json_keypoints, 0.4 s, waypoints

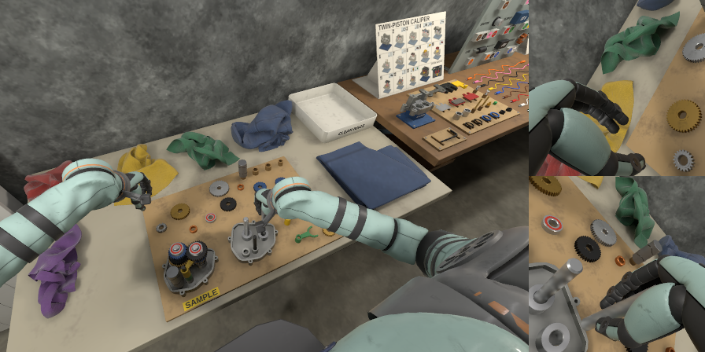R 411 -237 95, -1 0 -100, 100 -2 -1, 6, tips 13 29 104, 20 49 105, 5 48 105. L 555 29 161, 0 0 -100, -91 41 0, 33, tips 13 -17 104, 20 -62 106, 6 -62 105. Base. Camera 78 -40 688, 57 -33 -75, -49 -87 1
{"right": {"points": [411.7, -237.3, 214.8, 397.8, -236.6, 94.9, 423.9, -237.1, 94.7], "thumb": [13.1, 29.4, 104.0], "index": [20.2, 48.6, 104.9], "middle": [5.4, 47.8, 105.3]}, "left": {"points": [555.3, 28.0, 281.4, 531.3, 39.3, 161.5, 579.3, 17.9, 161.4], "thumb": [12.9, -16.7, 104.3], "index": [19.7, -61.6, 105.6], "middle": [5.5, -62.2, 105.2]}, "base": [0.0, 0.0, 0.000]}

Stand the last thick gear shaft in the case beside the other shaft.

{"right": {"points": [390.5, -223.6, 204.1, 379.7, -223.0, 84.1, 399.7, -223.5, 84.0], "thumb": [12.1, 40.4, 100.1], "index": [19.1, 43.8, 103.0], "middle": [5.0, 41.7, 102.4]}, "left": {"points": [554.8, 28.2, 281.7, 530.7, 39.6, 161.8, 579.0, 18.2, 161.6], "thumb": [12.9, -15.9, 104.5], "index": [19.7, -61.9, 105.7], "middle": [5.5, -61.8, 105.3]}, "base": [0.2, -0.1, 0.000]}
